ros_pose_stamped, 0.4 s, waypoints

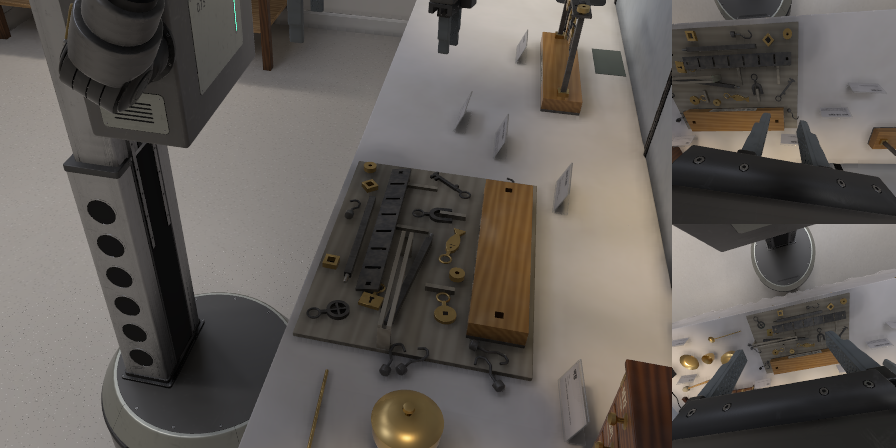R 310 -66 1229, 0 0 -100, 0 100 0, 110. L 514 224 1082, 5 -4 -100, 28 96 -3, 38. Base. Camera 578 -1038 1647, -17 75 -64, 97 23 1
right_pose: {position: {x: 0.3102, y: -0.0661, z: 1.2287}, orientation: {x: -0.001, y: -1.000, z: 0.000, w: 0.000}}
right_gripper: {position: 0.1100}
left_pose: {position: {x: 0.5144, y: 0.2239, z: 1.0818}, orientation: {x: 0.140, y: 0.990, z: -0.018, w: 0.028}}
left_gripper: {position: 0.0381}
base: {forward: 0.0000, left: 0.0000, turn_left: 0.000}

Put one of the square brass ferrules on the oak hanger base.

right_pose: {position: {x: 0.3099, y: -0.0661, z: 1.2291}, orientation: {x: -0.001, y: -1.000, z: 0.000, w: 0.000}}
left_pose: {position: {x: 0.4313, y: 0.1955, z: 0.9365}, orientation: {x: 0.299, y: 0.951, z: -0.037, w: 0.062}}
